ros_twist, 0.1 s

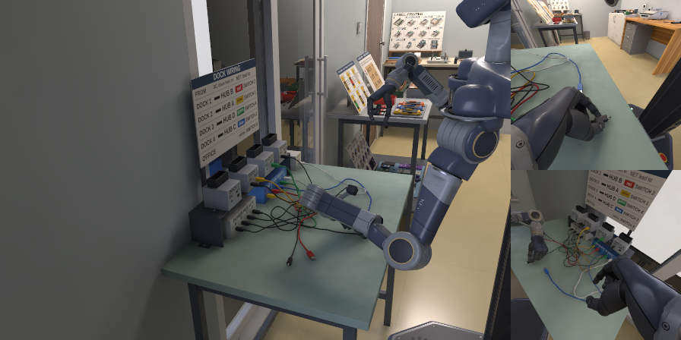R 364 -300 274, -16 34 -93, 91 42 0, 15, tips 15 26 124, 16 68 125, 7 44 74, -10 41 66, -21 39 60. L 329 85 14, -57 -4 -82, -6 100 -1, 0, tips 17 -36 124, 17 -57 125, 7 -43 72, -10 -40 64, -21 -40 58. Base. Camera 113 1240 714, 42 -83 -38, -90 -43 -6

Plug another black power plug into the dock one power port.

right_twist: {linear: {x: 0.000, y: 0.000, z: 0.000}, angular: {x: 0.00, y: 0.00, z: 0.00}}
right_gripper: {position: 0.015}
right_thumb: {thumb_x: 0.000, thumb_y: 0.000, thumb_z: 0.000}
right_index: {index_x: 0.000, index_y: 0.000, index_z: 0.000}
right_middle: {middle_x: 0.000, middle_y: 0.000, middle_z: 0.000}
right_ring: {ring_x: 0.000, ring_y: 0.000, ring_z: 0.000}
right_little: {little_x: 0.000, little_y: 0.000, little_z: 0.000}
left_twist: {linear: {x: 0.000, y: 0.000, z: 0.000}, angular: {x: 0.00, y: 0.00, z: 0.00}}
left_gripper: {position: 0.001}
left_thumb: {thumb_x: 0.000, thumb_y: 0.000, thumb_z: 0.000}
left_index: {index_x: 0.000, index_y: 0.000, index_z: 0.000}
left_middle: {middle_x: 0.000, middle_y: -0.001, middle_z: -0.018}
left_ring: {ring_x: 0.000, ring_y: 0.000, ring_z: -0.018}
left_little: {little_x: 0.002, little_y: -0.010, little_z: -0.014}
cmd_vel: {linear: {x: 0.000, y: 0.000}, angular: {z: 0.00}}
